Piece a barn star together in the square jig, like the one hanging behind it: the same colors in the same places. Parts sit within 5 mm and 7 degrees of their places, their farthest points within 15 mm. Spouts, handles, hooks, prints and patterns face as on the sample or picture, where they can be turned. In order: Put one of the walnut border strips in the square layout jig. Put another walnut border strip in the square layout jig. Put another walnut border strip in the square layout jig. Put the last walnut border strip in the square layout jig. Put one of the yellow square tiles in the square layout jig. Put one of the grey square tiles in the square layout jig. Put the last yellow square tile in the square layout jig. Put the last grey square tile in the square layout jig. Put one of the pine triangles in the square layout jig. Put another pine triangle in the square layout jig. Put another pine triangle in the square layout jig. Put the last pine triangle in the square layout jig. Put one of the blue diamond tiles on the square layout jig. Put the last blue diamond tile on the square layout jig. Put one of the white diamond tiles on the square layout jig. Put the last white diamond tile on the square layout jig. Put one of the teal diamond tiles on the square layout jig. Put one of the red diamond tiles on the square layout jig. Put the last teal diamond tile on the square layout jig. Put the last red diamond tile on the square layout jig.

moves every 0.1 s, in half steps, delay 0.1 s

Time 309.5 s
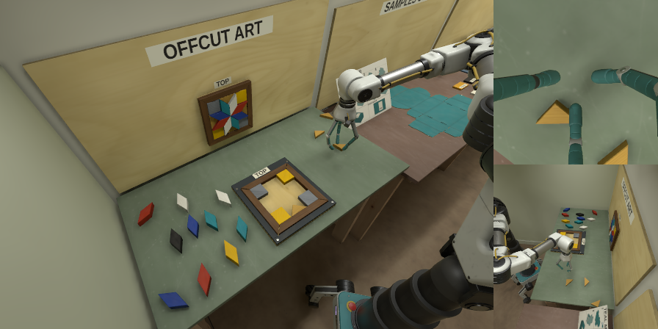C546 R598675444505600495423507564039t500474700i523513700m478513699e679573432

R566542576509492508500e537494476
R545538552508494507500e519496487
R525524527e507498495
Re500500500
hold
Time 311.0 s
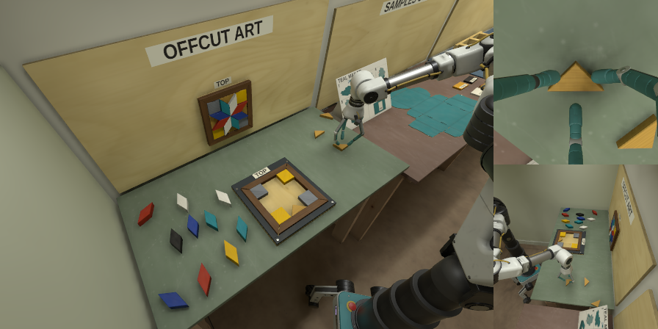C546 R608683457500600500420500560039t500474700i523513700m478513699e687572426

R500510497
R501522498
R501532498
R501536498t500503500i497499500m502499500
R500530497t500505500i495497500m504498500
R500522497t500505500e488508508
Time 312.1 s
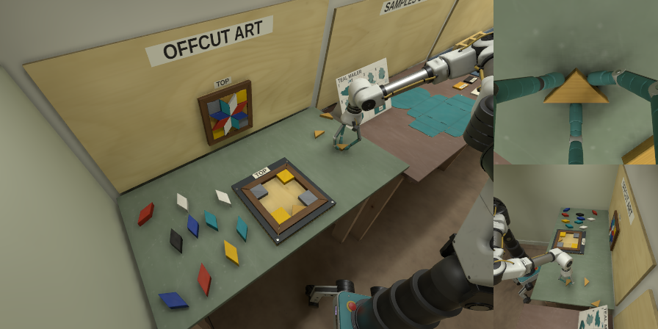C546 R608690457500600500420500560030t500479700i519510700m481511700e684573428

hold
hold
R500494497
R500482497
R498466496
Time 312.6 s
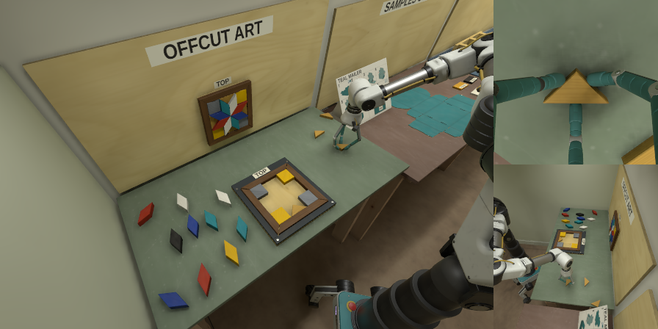C546 R608690457500600500420500560029t500480699i518510699m481511699e684573428

R491452492500498500500
R479444482500494500500
R455434466500490500500e493502505
R431428451500484500500e477506514
R409440437500480500500e455514527
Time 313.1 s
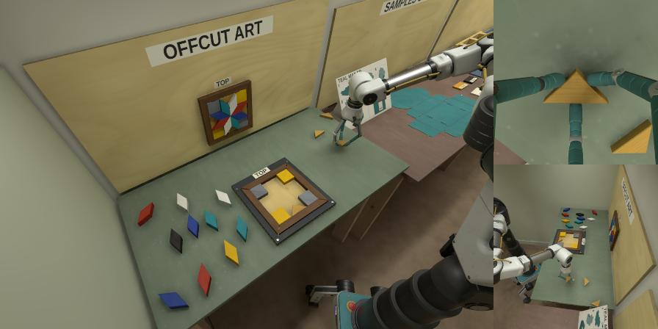C546 R605682455500600500419500558029t500480699i518510699m481511699e686572427

R397462427498476499500e432516539
R388482422498474499500e415518546
R385492419500472500500
R385496419500472500500
R386498417500472500500
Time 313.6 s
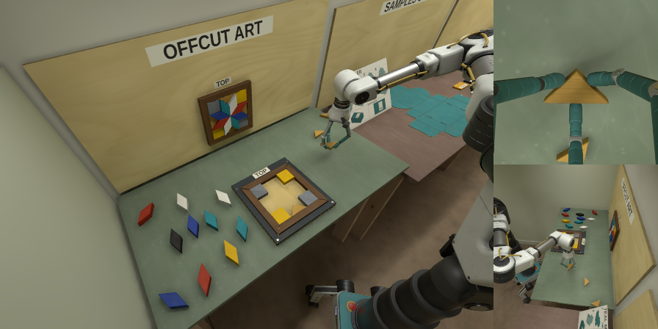C546 R586674442500600500410500544029t500480699i518510699m481511699e673575434

R386498417500472500500
R386498417500472500500
R385498419499472502500
R387498420499474502500
R388498419499474502500t500504499i494498499
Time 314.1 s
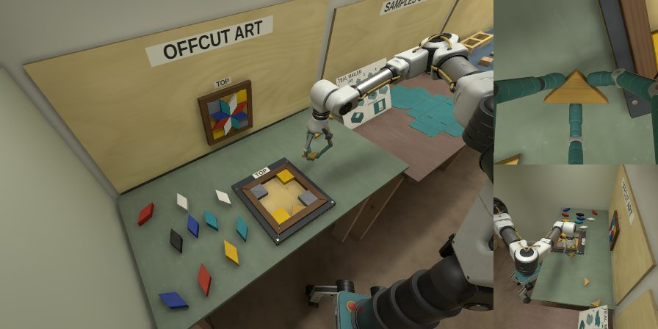C546 R562674426501600500403501526029t500480699i518510699m481511699e649578441

R388498419502474501500
R386498417500472503500e368510497
R388500419500472503500e367510488
R389512420500472503500
R395524425500474500500
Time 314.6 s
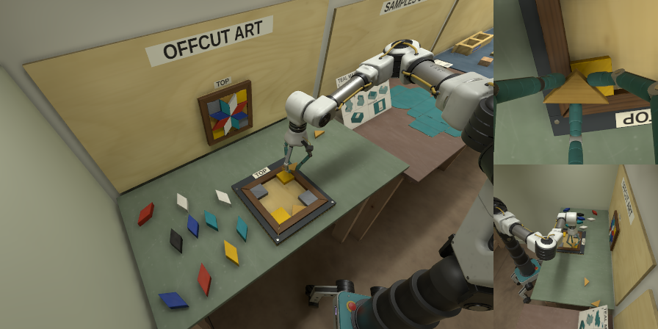C546 R539675410500600500400500507029t500480699i518511700m481511699e623582442

R418532439500480500500
R443528456500486500500
R470516474
hold
hold
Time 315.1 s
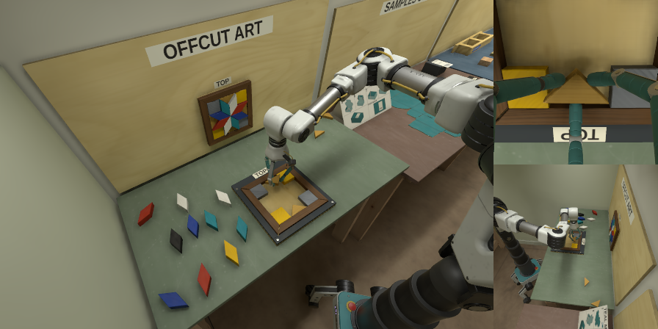C546 R523680398501600500400501494029t500480699i518511700m481511699e603585437

hold
R501498498t500503499m507497498
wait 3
R504498498
hold
hold
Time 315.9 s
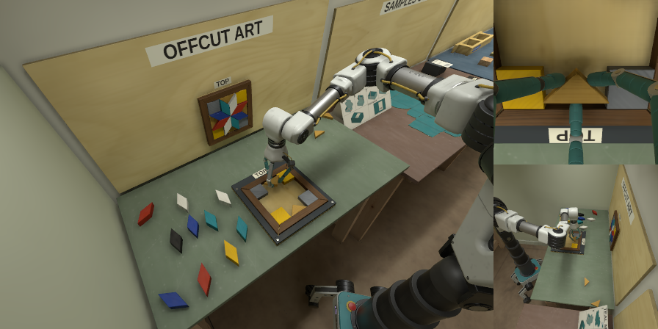C546 R523681398500600500400500493029t500480699i518511700m481511699e603585437

hold
R501496498
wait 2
R504508495
R505520491500498500500
R506532490
R504532493
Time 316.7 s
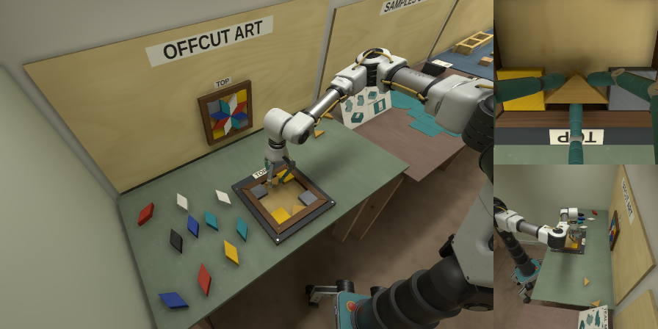C546 R523682398500600500400500493029t500480699i518511700m481511699e603587437

R504526495499500502500
R503518497t500502500i495498499m505498499
Rt500501500i498499500m502499500
R501502498500500500500t500499500i501500500m499500500
Rt500499500i501501500m499501500
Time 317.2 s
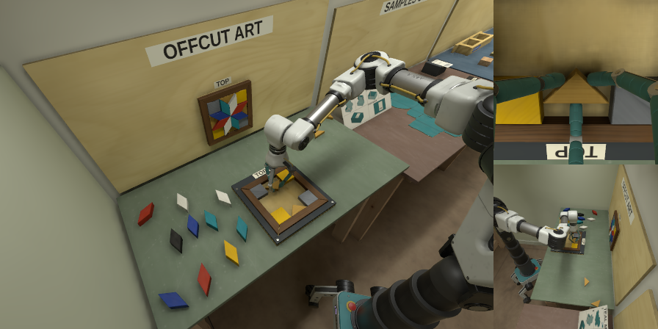C546 R524687397500600499400500493029t500480700i518511700m481511700e603588437

Rt500498500i502501500m498501500
Rt500497500i502502500m498501500
Rt500495500i505503500m496502500
Rt500496500m498501500
Rt500497500
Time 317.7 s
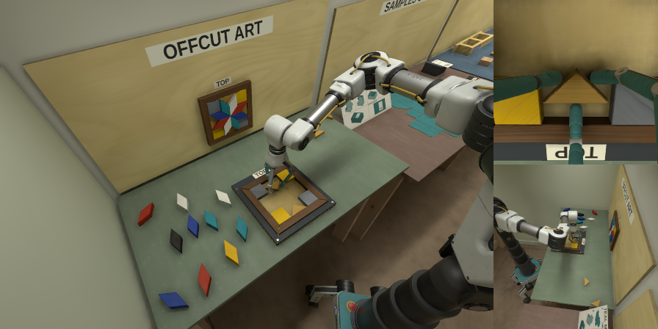C546 R524687397500600499400500493039t500475700i523513700m477514700e602588437

hold
R503498497502500501500
R504496495510500506500
R507496492521500513500
R506494490528500519500
R505494491533500520500e504508501
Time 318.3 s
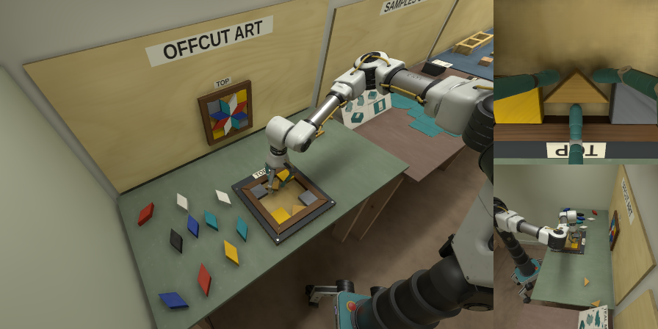C546 R524687397498600503400498493042t500473700i524514700m477514700e603588437

R501494496534502522500e500508500
R498496499534502522500
R496496505533500523500
R493496508531500522500
R487496518522500517500
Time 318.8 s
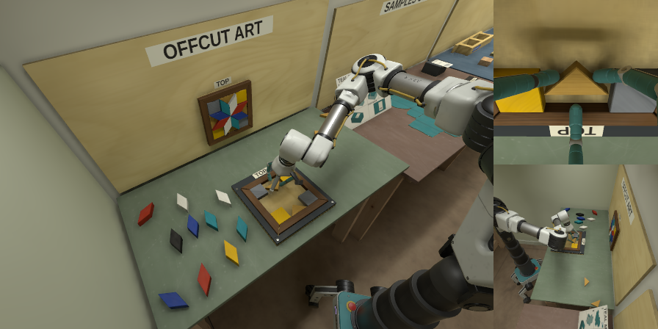C546 R523686399482594528402483491042t500473700i524514700m477514700e602591436

R483496522513500509500
R482498524
R487498518
R494496510
hold
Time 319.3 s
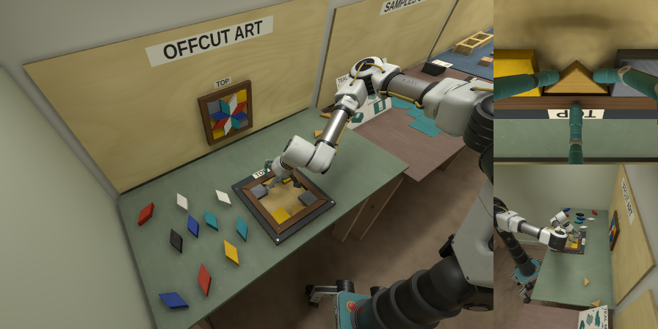C546 R519686404476591535403479489042t500472700i524514700m477514700e601592436

hold
R500498500i499499499
Ri498499499
hold
R501496496
R504494493i497499500
R505484491
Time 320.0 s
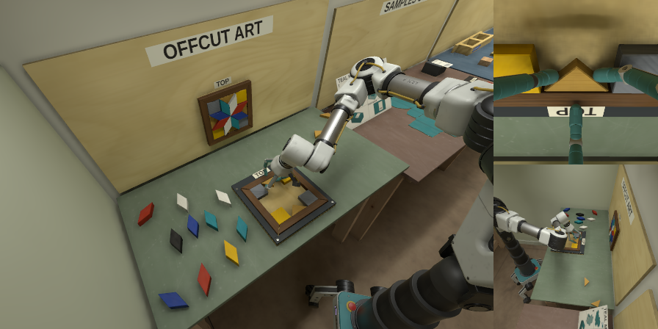C546 R519686404476591535403479489043t500472700i525514700m477514700e601592436

R504470493t500501499i497499499
R509458502500502500500t500503499i496498499m504497499
R518452516498506499500t500501500i499500500m501499500
R535452539495514496500i501500501
R553452564491522495500e574464524
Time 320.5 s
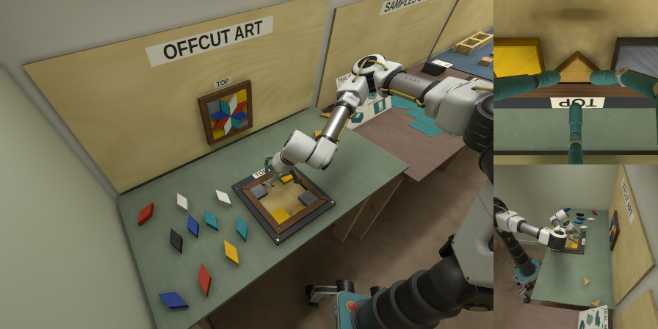C546 R520681404477591535403479490037t500474699i521512699m479512699e603590437

R570462584488530492500e591462526
R579474598485534493500
R584486605485536493500
R586492606484536494500
R586494606485536495500
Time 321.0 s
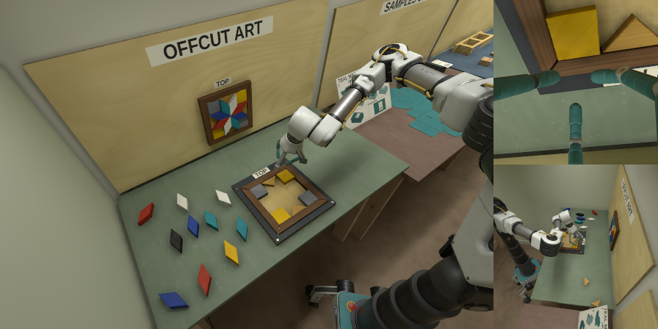C546 R535674423488595530402484513039t500473699i523513700m478513700e624583442

R587496607485536495500
R586496606484536497500
R587496607484536497500
R587496607486536498500
R587496607486534498500
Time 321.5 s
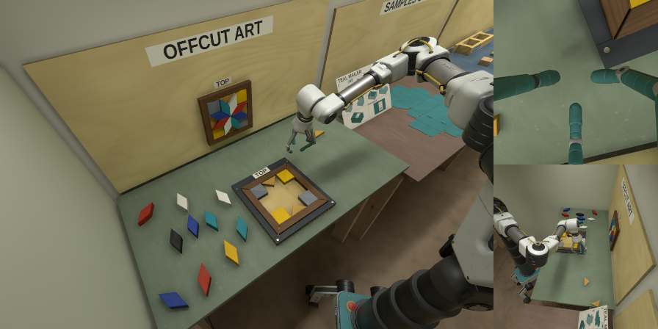C546 R552674444497598521408489539039t500473699i523513700m478513700e644580442

R587496607484534500500
R587496607483536501500
R589496609485536503500
R590500607485536503500
R588510606485534503500
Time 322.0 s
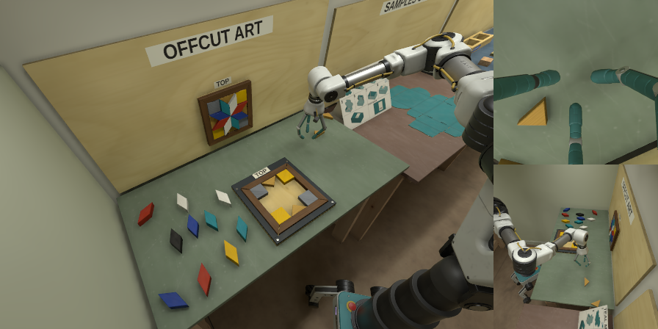C546 R568675464501599511419494559039t500473699i523513700m478513700e655577440

R584530599486534504500
R571540586489528504500
R554540563493522502500
R534528537
R517514517
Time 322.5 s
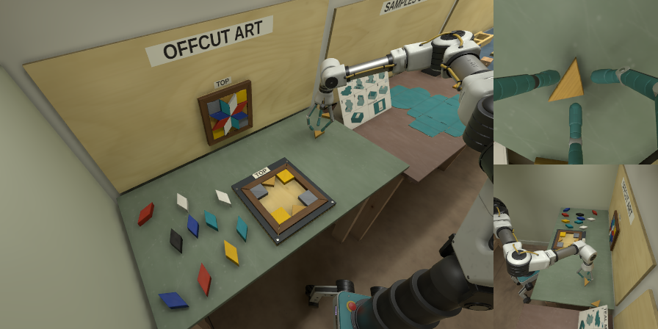C546 R584681484500600500435500576039t500473699i523513700m478513700e660576439

R507504504500502500500
hold
hold
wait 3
R501496496
R500496494
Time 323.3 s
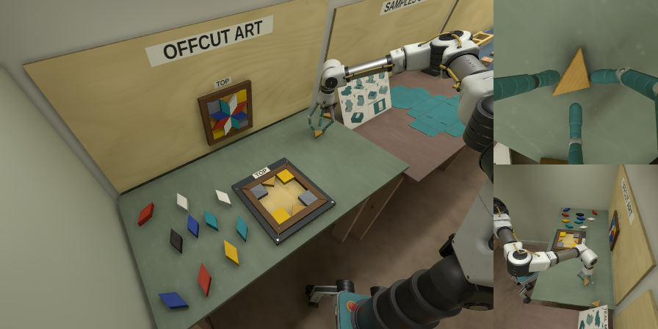C546 R586683485500600500436500577039t500473699i523513700m478513700e659576439

hold
hold
hold
R501510498
R501522498
R503532500
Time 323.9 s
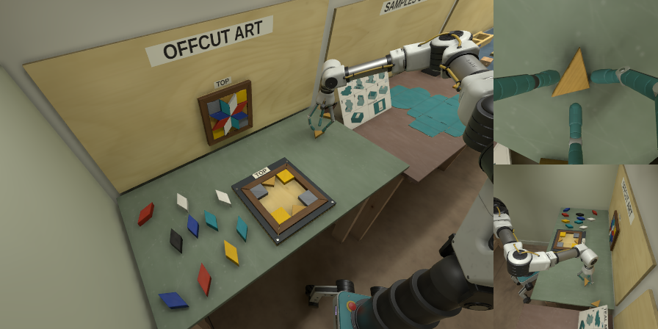C546 R585683485500600500436500577039t500473699i523513700m478513700e659576439

R503536497t500503500i497498500m503498500
R503530497t500505500i495497500m505497500
R503522497t500505500i495497500
Rt500505500i495497500m505498500
R503504497t500502500i497499499m503499499
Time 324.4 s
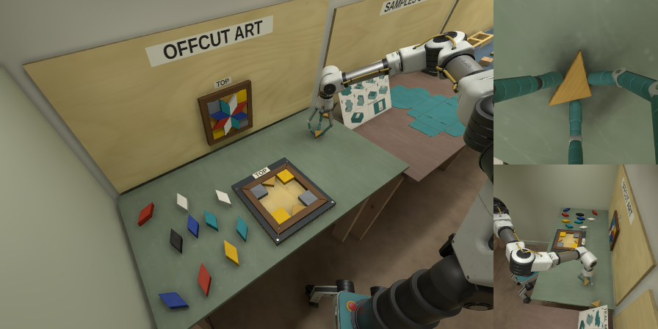C546 R585689485500600500436500577030t500478699i519511700m482510700e657577440

Rt500504499i494497498m506496498
Rm505496498
Ri495496498
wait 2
R501496496
R501482496
R501466496
R495450488500496500500
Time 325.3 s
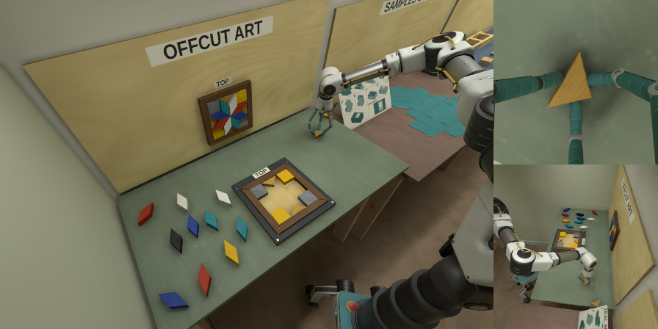C546 R585689485500600500436500577029t500478700i518510700m483510700e657577440

R490440472500488500500
R476432448500476500500
R466428423500466500500
R456440404500458500500
R453462396500454500500i496496499m504496499
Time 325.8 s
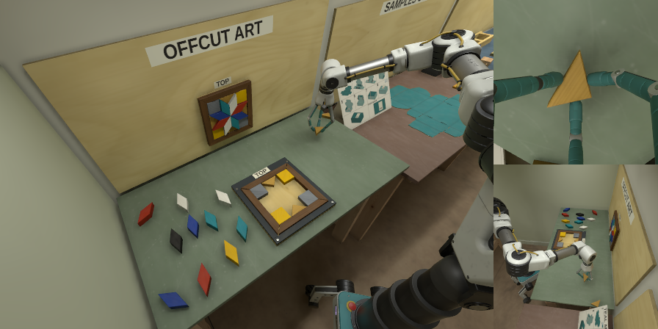C546 R581678477500600500426500568029t500478700i518510699m483510700e661575439

R453482393500452500500
R450492393500450500500
R451496391498450499500
R450496390497450500500
R450498390497450500500
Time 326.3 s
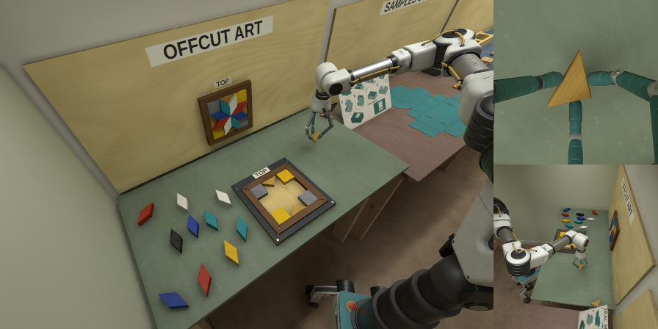C546 R572674456500600501408500539029t500478700i518510700m483510700e658575440

R450498390499450502500
R451498391499450502500
R451496391499452502500
R451496391500452500500
R451496391500452500500
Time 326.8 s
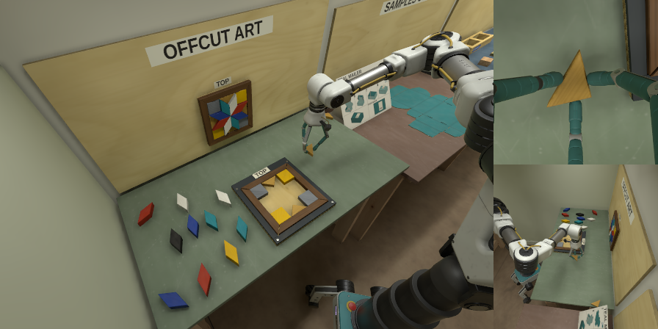C546 R562674436500600500400500509029t500478700i518510700m483510700e651577441

R450498390500450500500
R450498390500450500500
R450500390500450500500e421516506
R450502393499450502500
R450514393499450502500
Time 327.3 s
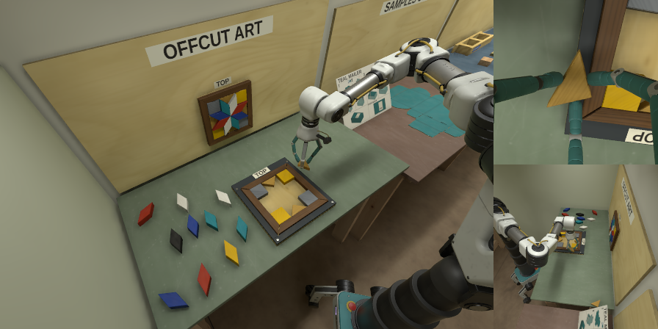C546 R552675415500600500403500475029t500478700i518510700m483510700e637582443

R453526396500452500500t500505498m503496498
R463530412500462500500
R473526437500472500500
R486516464
hold
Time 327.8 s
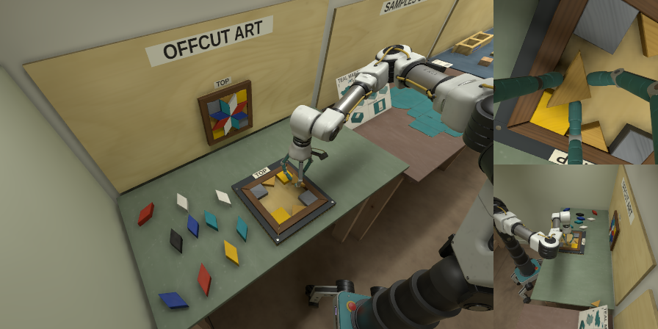C546 R543679395500600500416500446029t500478699i518510700m482509699e619586441

hold
hold
hold
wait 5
R498510496500498500500
R497522495
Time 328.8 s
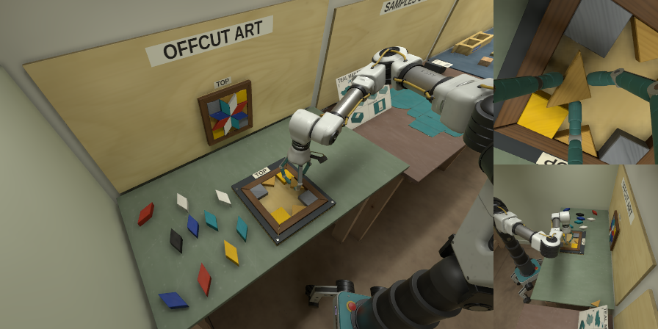C546 R542680394500600500417500445029t500478699i518510700m482509699e618587441

R497530495
R497530495502498501500
R501526496
R501518496t500504499i498497499m502498499
Rt500501500i499499500m501499500
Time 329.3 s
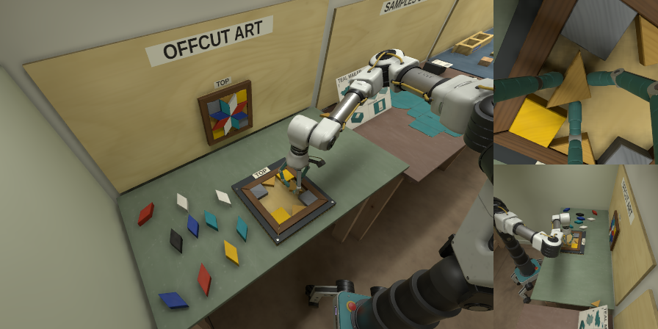C546 R542686394500600500418500443029t500478699i518510700m482509699e616589440

R500502497500500500500t500499500i501500500m499500500
Rt500499500i501501500m499501500
Rt500498500i502501500m498501500
Rt500498500i502501500m498501500
Rt500496500i504502500m496502500
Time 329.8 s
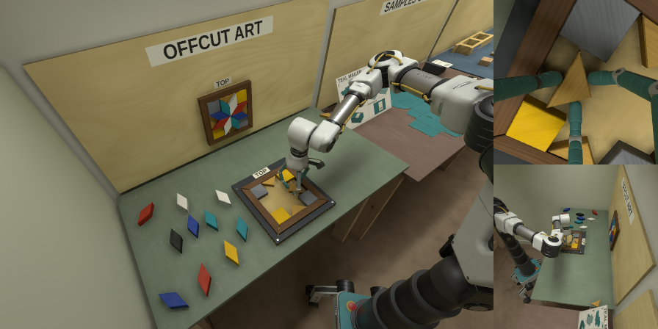C546 R541687394500600500418500443034t500475699i520511700m480511699e616589440

Rt500498500i504503500m496502500
Rm497502500
hold
R500498497503500497500
R497496495509500487500
R494496492518500473500
